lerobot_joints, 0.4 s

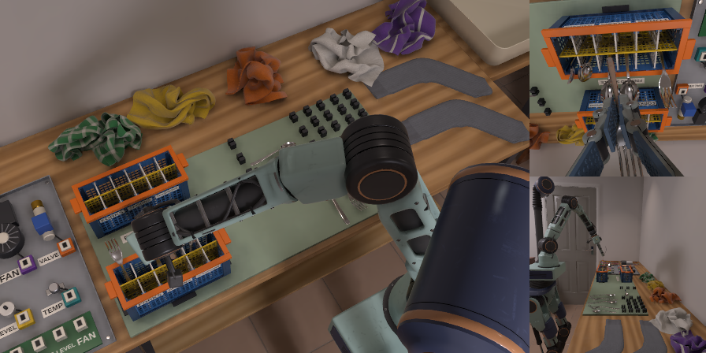R joints -39 25 24 102 -43 53 76, 400 393 1099, 43 -5 -90, -15 98 -13, 6. Torso joints 431. Base. Camera -107 456 2134, 44 -27 -86, -49 -87 2
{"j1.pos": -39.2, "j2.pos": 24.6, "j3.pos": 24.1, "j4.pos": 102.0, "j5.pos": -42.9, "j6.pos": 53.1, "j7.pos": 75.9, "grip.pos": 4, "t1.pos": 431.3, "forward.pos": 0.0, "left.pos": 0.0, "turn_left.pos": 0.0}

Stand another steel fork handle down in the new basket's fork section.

{"j1.pos": -48.2, "j2.pos": 29.3, "j3.pos": 19.6, "j4.pos": 98.5, "j5.pos": -52.6, "j6.pos": 51.5, "j7.pos": 98.3, "grip.pos": 0, "t1.pos": 431.5, "forward.pos": -0.1, "left.pos": -0.1, "turn_left.pos": 0.0}
